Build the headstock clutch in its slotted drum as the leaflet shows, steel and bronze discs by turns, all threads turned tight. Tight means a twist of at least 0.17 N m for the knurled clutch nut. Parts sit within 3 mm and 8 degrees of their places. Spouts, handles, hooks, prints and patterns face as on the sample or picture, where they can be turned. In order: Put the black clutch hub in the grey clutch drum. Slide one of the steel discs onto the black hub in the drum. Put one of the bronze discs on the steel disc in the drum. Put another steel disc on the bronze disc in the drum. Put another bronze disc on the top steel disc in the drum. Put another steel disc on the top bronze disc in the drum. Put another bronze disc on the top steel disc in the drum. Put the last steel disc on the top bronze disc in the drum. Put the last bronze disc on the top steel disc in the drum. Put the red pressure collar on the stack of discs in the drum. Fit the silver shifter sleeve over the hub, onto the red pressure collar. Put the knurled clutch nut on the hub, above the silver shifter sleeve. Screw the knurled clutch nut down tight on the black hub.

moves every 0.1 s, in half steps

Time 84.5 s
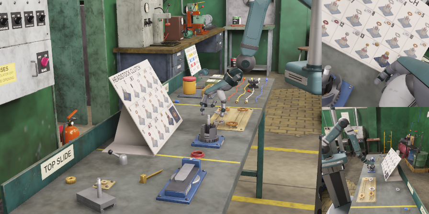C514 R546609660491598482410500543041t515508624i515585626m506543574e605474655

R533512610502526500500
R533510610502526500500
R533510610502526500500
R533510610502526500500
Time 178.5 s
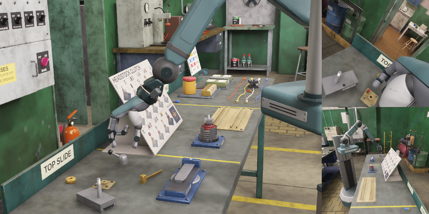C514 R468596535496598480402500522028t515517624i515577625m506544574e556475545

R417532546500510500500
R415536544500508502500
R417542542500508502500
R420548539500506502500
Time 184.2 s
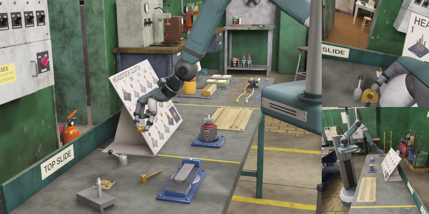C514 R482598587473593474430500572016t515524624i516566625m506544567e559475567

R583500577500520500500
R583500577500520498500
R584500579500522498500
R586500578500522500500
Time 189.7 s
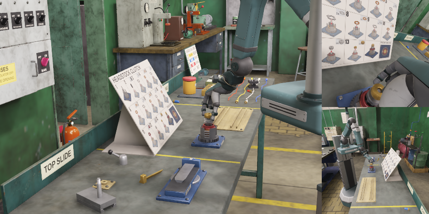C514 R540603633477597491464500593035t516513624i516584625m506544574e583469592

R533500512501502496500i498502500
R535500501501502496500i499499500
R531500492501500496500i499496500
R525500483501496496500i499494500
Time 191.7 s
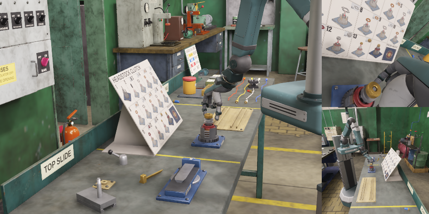C514 R542604634491599495448500586036t516513624i515585625m506544574e584468592

Ri499495500
Ri500495500
R513500501i500494500
R525500503502500498500i501493500
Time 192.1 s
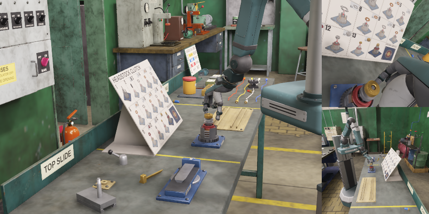C514 R544604635492600495449500586036t516513624i514584625m506544574e584468592

R530500496503498495500
R530500488i501492500
R522500479501496496500i501491500
R513500473503492495500i502492500
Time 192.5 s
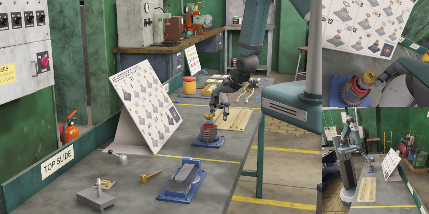C514 R550604632495600497447500584033t516513624i514578625m506544574e586467592

R502500471503488495500
R490500473503486495500
R481500477501486496500i501500501
R474500485502486498500i500503500
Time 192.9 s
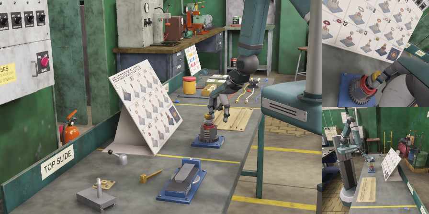C514 R548604627498600498439500579031t516513624i516575625m506544574e585466590

R471500498504488497500i500505500
R469500510504490497500i499505500
R476500521504492497500i499506500
R484500530504496497500i499508500
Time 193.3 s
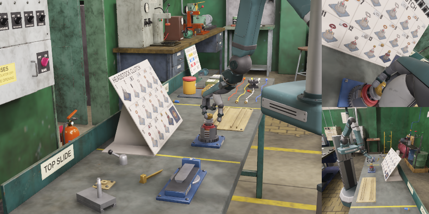C514 R542604629501600501433500574031t516513624i517575625m506544574e582468589

R499500533502500498500
R511500534504502497500i497507500
R524500526504502497500i497502500
R530500516503502495500
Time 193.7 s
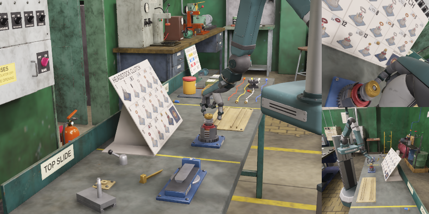C514 R543604635502600503433500574036t516513624i515586625m506544574e583468591

R532500506503500495500i499497500
R532500496503498495500i500495500
R527500484504496497500i501494500
R519500476504494497500i501493500
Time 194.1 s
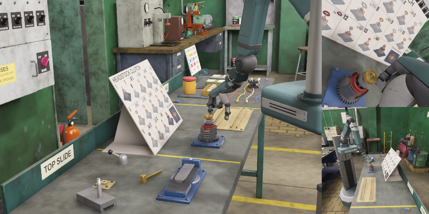C514 R550604634505600506431500573036t516513624i513585625m506544574e586467592

R508500472503490495500i502493500
R496500470503488495500i503494500
R483502475504486497500i502497501
R476502481504486497500i502499501
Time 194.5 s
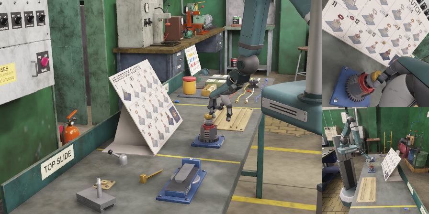C514 R550604628507599509425500566031t516513624i515576625m506544574e585466590

R470502492504486497500i501501501
R468500503504488497500i501502500
R473500516502492498500i500504500
R479500527502496498500i499506500
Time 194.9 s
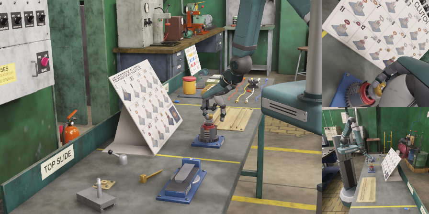C514 R544604629509599511420500560030t516513624i517574625m506544574e582468589

R492500532504498497500i498507500
R505500536504500497500i498509500
R512502526i498504499
R508500511502502500500i498500499
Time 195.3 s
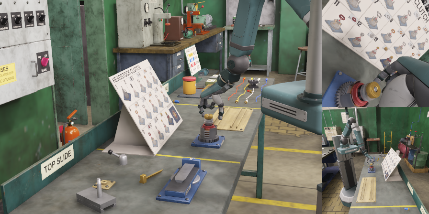C514 R543604635510599513420500560036t516513624i516585625m506544574e582469591

R505500503i498498500
Ri498497500
R502500502500500500500i499496500
Ri499495500
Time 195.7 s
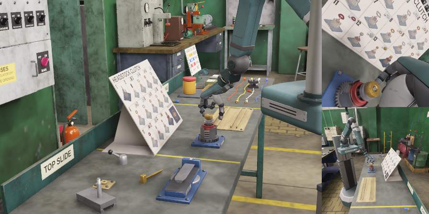C514 R544604635510598514420500560036t516513624i514585625m506544574e582469591

Ri500494500
R504500501i500493500
R514500507502500500500i501493500
R524500509504500497500i501493500
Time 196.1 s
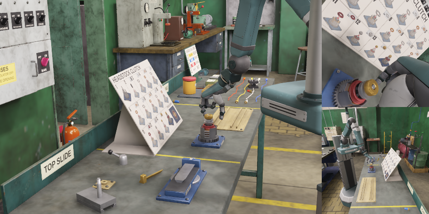C514 R545604636511598515420500560035t516513624i514583625m506544574e583469592

R531500502504498497500i501492500
R531500494504498497500i502492500
R527500484504496497500i502491500
R521500475505492495500i503491500
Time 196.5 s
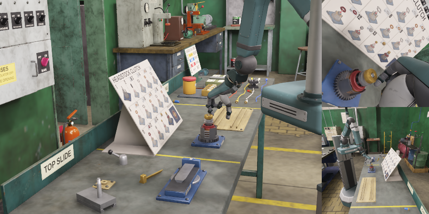C514 R551604635513597519419499558033t516513624i514578625m506544574e585468592

R512502471505490495500
R500502469503488495500
R490502473504486497500i501500500
R483500479505486497500i500505500
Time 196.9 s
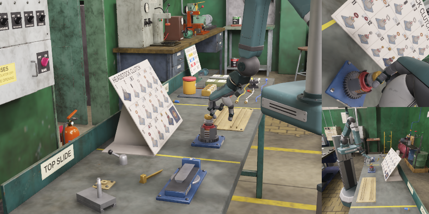C514 R551604630514596523414500552031t515513624i516574625m506544574e584467590

R477500486505486497500i499506500
R471500496504488497500
R471500508504490497500
R475500519506492499500i499504500
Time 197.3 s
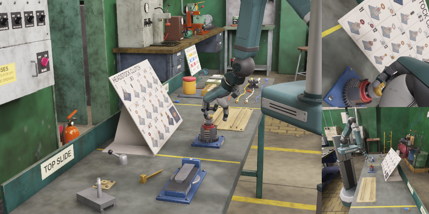C514 R546604629514595527410501543031t516513624i516576625m506544574e582468589

R483500528506496499500
R493500536506498499500i497509501
R509502535504502499500
R516500529502506500500
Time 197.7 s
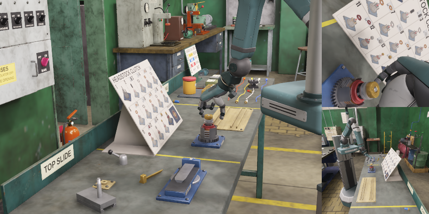C514 R544605635514594531409500541036t516513624i515585626m506544574e581469591

R513500526
R502500520i500496500
R480500504500498500500i500496500
R467502488500492500500i501497500
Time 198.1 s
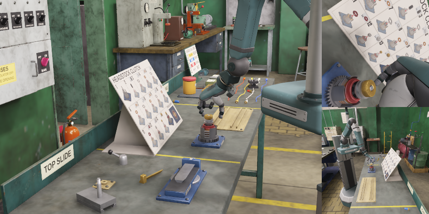C514 R543605639514594531409500542035t516513624i514582626m506544574e581470592

R475502489
R491500496
hold
hold
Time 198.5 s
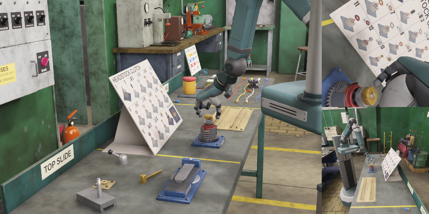C514 R540605637514594531408500540034t516513624i515581626m506544574e580471592

Rt499505500i500495500
hold
Ri500495500
Rt500504500i500494500
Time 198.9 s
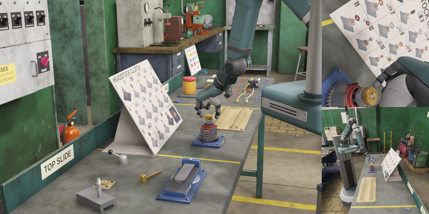C514 R540605637514594531408500540027t515518624i515575626m506544574e580471592

Ri500494500
Rt500504500i500494500
Rt500504500i500494500
Rt500504500i500494500
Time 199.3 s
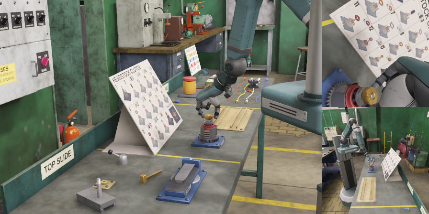C514 R540605637514594531408500540019t515522624i515569626m506544574e580471592

Rt500504500i500498500
Rt500504500
Rt500504500
Rt500505500
Rt500504499i501492498
Rt501510497i502485496m500500497
